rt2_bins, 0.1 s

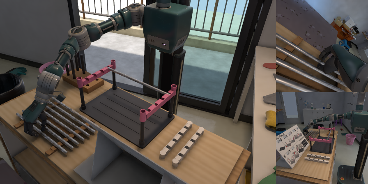R 768 -133 813, 0 0 -100, 100 -1 0, 19, tips 15 30 124, 24 64 126, 7 64 125, -10 40 66, -21 39 60. Base. Camera 1083 635 1536, -65 -49 -58, -62 79 2

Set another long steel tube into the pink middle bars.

0 128 128 128 128 128 128 209 128 129 128 128 125 128 128 126 128 128 128 128 128 128 128 128 128 128
